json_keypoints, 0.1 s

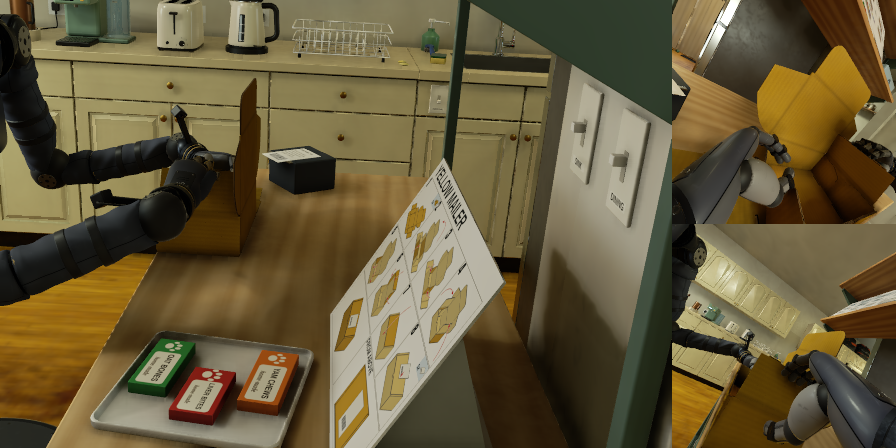R 502 -79 976, -1 76 -64, 13 64 76, 66, tips 15 7 124, 21 88 125, 4 87 125, -12 88 122, -28 90 109. L 514 149 929, 2 -97 -23, -99 1 -16, 12, tips 20 -43 118, 22 -67 124, 9 -72 123, -10 -40 61, -21 -39 56. Base. Camera 752 -1356 1425, 1 94 -35, 100 1 5
{"right": {"points": [503.3, -171.2, 1053.0, 496.6, -107.1, 943.0, 507.6, -51.8, 1008.3], "thumb": [15.2, 6.6, 124.4], "index": [21.0, 88.3, 125.1], "middle": [3.9, 87.4, 125.3], "ring": [-12.2, 87.6, 121.6], "little": [-27.8, 89.9, 108.9]}, "left": {"points": [511.4, 266.0, 956.6, 498.4, 149.4, 926.4, 530.3, 149.0, 931.5], "thumb": [19.9, -42.6, 118.4], "index": [22.4, -67.5, 123.7], "middle": [9.5, -72.4, 122.8], "ring": [-9.6, -40.1, 61.4], "little": [-20.8, -39.2, 55.9]}, "base": [0.0, 0.0, 0.000]}

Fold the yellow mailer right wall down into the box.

{"right": {"points": [505.0, -170.0, 1052.1, 498.1, -106.4, 941.7, 509.2, -50.6, 1007.4], "thumb": [15.3, 6.5, 124.3], "index": [20.9, 88.6, 125.2], "middle": [4.1, 87.5, 125.3], "little": [-27.9, 90.1, 109.4]}, "left": {"points": [512.6, 265.6, 946.9, 486.4, 149.1, 916.0, 542.7, 148.3, 923.5], "thumb": [15.5, -22.3, 123.6], "index": [23.5, -76.2, 124.8], "middle": [6.5, -76.5, 123.9], "ring": [-9.6, -40.1, 58.7], "little": [-20.4, -40.2, 54.3]}}
